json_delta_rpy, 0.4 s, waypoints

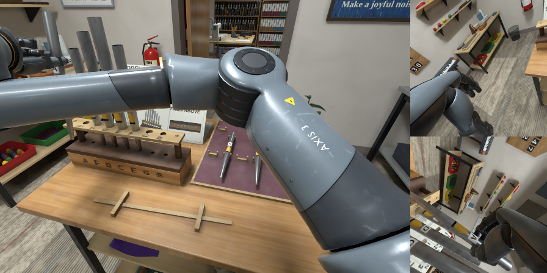R 681 63 378, 71 -67 -21, 69 73 0, 15, tips 17 31 123, 25 63 124, 6 63 124, -14 43 57. L 458 442 288, 1 0 -100, -95 -31 -1, 68, tips 17 -4 124, 27 -89 125, 6 -89 125, -13 -40 66. Base. Head -25 33. Camera 131 -38 475, 76 -36 -54, -43 -90 0

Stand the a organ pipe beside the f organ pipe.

{"right": {"position": {"x": 78.3, "y": 45.7, "z": -1.5}, "rotation": {"roll": -7.8, "pitch": -7.9, "yaw": 0.9}, "grip": 0.00, "thumb": {"thumb_x": 3.3, "thumb_y": 25.7, "thumb_z": -10.3}, "index": {"index_x": -0.9, "index_y": -12.5, "index_z": -4.2}, "middle": {"middle_x": 0.0, "middle_y": -13.3, "middle_z": -5.7}, "ring": {"ring_x": 0.2, "ring_y": -0.8, "ring_z": 0.5}}, "left": {"position": {"x": -0.1, "y": -0.1, "z": -0.2}, "rotation": {"roll": -0.1, "pitch": 0.0, "yaw": 0.0}, "thumb": {"thumb_x": 0.1, "thumb_y": 0.4, "thumb_z": 0.0}, "index": {"index_x": 0.4, "index_y": -0.6, "index_z": 0.0}, "middle": {"middle_x": 0.0, "middle_y": -0.4, "middle_z": -0.1}, "ring": {"ring_x": -0.2, "ring_y": 0.0, "ring_z": -0.5}}, "head": {"pan": 0.1, "tilt": 0.1}}
